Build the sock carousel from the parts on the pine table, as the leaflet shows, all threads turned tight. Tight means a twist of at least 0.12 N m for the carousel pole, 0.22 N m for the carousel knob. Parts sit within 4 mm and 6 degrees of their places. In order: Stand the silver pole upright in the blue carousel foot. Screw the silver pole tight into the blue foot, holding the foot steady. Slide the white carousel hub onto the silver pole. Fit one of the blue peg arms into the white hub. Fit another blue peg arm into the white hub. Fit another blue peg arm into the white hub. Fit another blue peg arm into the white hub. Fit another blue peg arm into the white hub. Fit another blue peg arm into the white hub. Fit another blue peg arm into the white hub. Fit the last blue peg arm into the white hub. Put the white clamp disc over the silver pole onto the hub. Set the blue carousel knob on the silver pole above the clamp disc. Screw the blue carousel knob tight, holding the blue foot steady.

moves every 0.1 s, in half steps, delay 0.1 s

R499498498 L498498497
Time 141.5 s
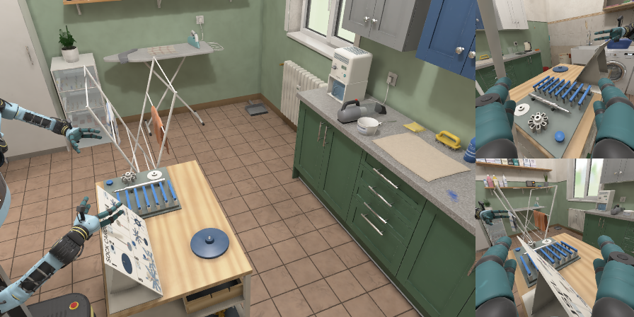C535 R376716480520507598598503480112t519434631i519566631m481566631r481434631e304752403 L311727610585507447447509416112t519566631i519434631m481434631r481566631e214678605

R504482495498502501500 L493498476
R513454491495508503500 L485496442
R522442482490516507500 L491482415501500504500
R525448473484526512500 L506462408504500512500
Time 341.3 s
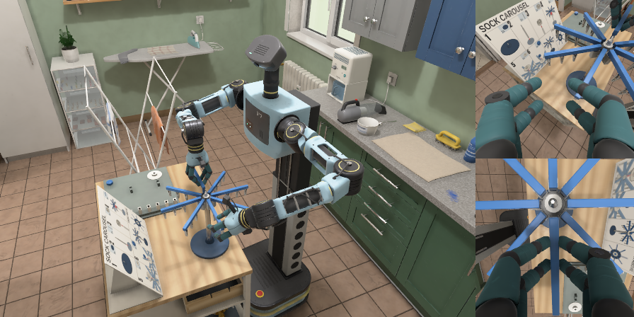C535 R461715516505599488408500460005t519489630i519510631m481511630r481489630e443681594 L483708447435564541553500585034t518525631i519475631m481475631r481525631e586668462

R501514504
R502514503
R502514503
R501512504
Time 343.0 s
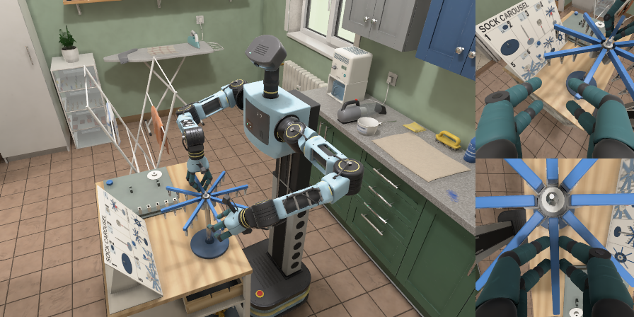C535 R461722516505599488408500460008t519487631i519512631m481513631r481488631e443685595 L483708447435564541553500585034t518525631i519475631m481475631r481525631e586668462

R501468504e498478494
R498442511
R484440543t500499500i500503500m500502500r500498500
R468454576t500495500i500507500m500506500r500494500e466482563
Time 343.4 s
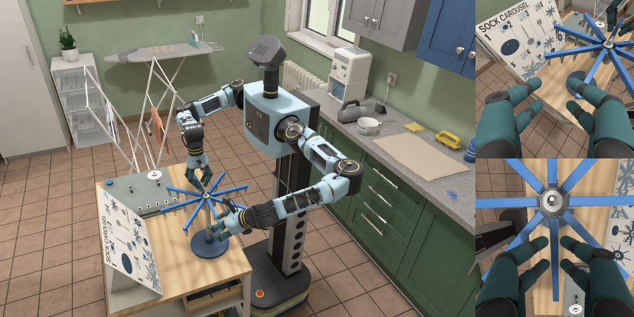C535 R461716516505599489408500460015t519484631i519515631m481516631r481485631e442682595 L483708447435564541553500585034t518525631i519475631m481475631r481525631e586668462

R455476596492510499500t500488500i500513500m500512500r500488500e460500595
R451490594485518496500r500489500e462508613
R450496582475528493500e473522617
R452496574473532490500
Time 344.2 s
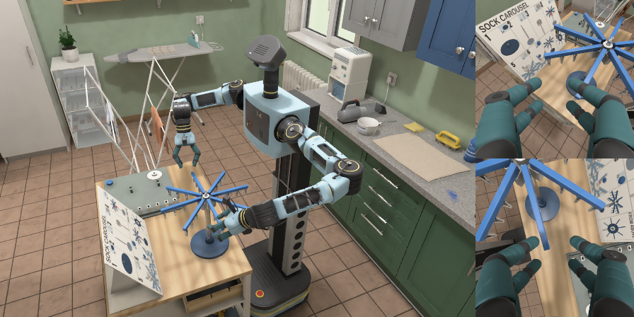C535 R445710541507593464401501485040t519472631i519528631m481528631r481472631e434686630 L484708447435564541553500585034t518525631i519475631m481475631r481525631e586668462

R450498568473536483500
R449502570474538481500
R445508574477538482500
R442516578481540484500
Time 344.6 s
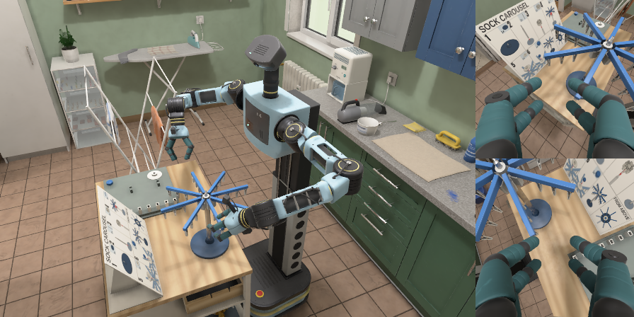C535 R436710552506585447401511506040t519472631i519528631m481528631r481472631e439689650 L483708447435564541553500585034t518525631i519475631m481475631r481525631e586668462

R438526581485544486500
R437534584489546488500
R435544588494546492500
R433552589499548496500
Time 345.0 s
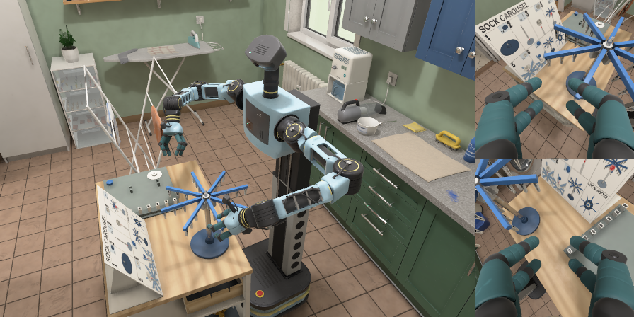C535 R425714565499579439407521529040t519472631i519528631m481528631r481472631e448687668 L483708447435564541553500585034t518525631i519475631m481475631r481525631e586668462

R433562589503548498500
R433568589506548501500
R435574588508548504500
R435578588510548507500
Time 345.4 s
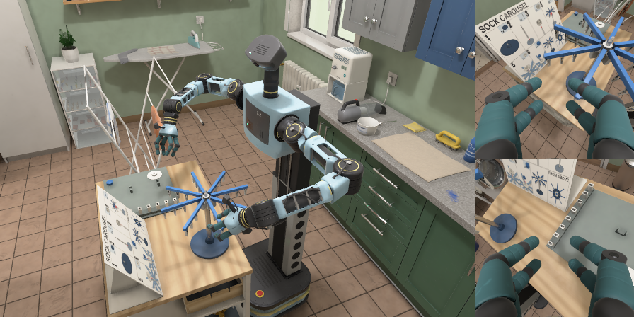C535 R413725580483580443419522554040t519472631i519528631m481528631r481472631e456680679 L483708447435564541553500585034t518525631i519475631m481475631r481525631e586668462

R435578585513546511500
R435582585512546514500
R437582584512546514500
R437584584512546516500
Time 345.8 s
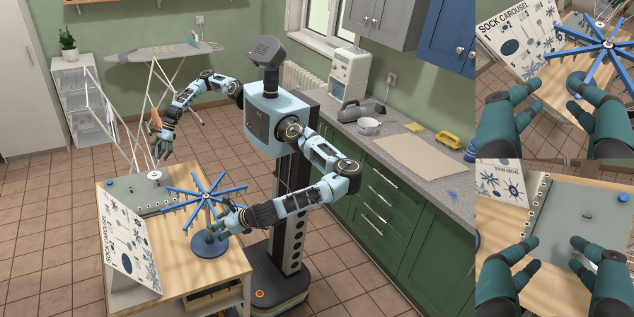C535 R401739595465582455436514576040t519472631i519528631m481528631r481472631e460677683 L483708447435564541553500585034t518525631i519475631m481475631r481525631e586668462

R436584582512546516500
R438584581510546517500
R440586575508546519500
R447588570506544518500
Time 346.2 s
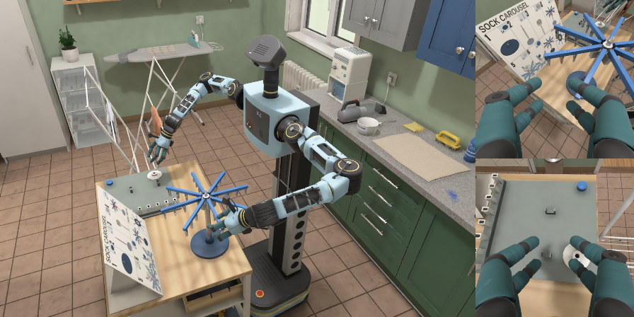C535 R389753609448580471457504590040t519472631i519528631m481528631r481472631e460680683 L483708447435564541553500585034t518525631i519475631m481475631r481525631e586668462

R458592555503532515500e491552477
R471588538501520509500
R485562520
R496532508
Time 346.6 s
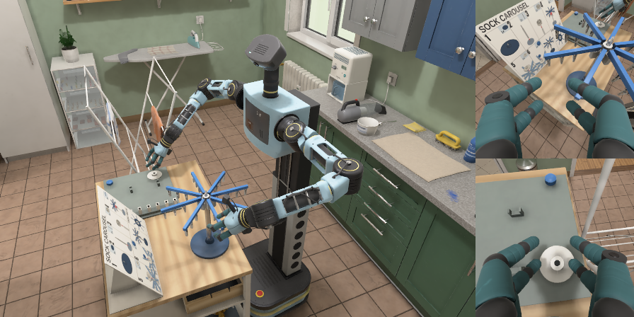C535 R382769618438577483474501597040t519472631i519528631m481528631r481472631e459688680 L483708447435564540553500585034t518525631i519475631m481475631r481525631e586668462

hold
hold
hold
hold
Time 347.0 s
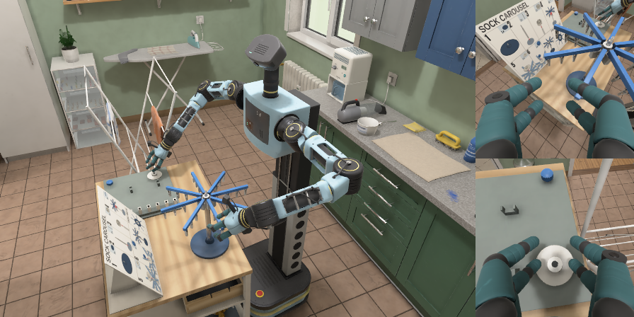C535 R382771619438576484475500597040t519472631i519528631m481528631r481472631e459690679 L483708447435564541553500585034t518525631i519475631m481475631r481525631e586668462

hold
R502500499
hold
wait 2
R501522502i500498499m500499500r500501500
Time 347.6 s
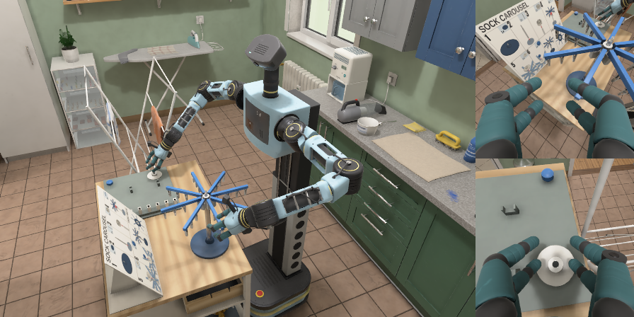C535 R382771618438576484475500597040t519472631i519528631m481528631r481472631e459691678 L483708447435564541553500585034t518525631i519475631m481475631r481525631e586668462

R500544503t500504499i500493498m500494499r500506499
R500556503t500500501i500499500m500499500r500500501
R500548503t500504500i500494499m500494499r500506499
R501530502i500497501m500496501r500504501
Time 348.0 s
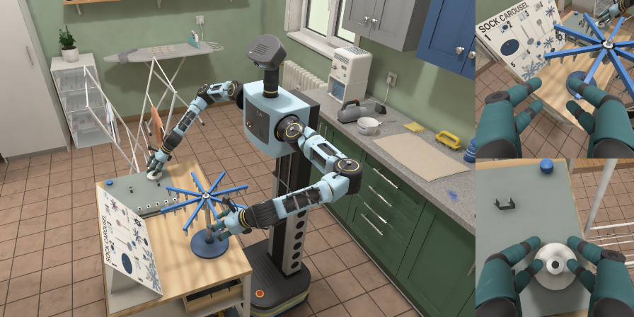C535 R381778618438577483475500597035t519473631i519525630m481525631r481474631e459694677 L483708447435565541553500585034t518525631i519475631m481475631r481525631e586668462

R501516502t500505500i500496501e507520495
Rt500504501i500497501m500496501r500504501
Rt500504500i500495500m500495500r500505500
Rt500505500i500495500m500500499r500506500
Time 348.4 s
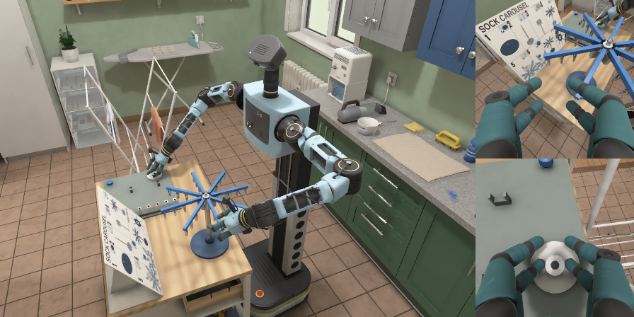C535 R381781618438576483475500597025t519479631i519520631m481522632r481479632e459698676 L484708447435564541553500585034t518525631i519475631m481475631r481525631e586668462

R501502502t500506500i500495500r500502500
Rt500505500i500495500m500500499r500501499
Rt500505500i500495500
Rt500505500i500495500m500500501
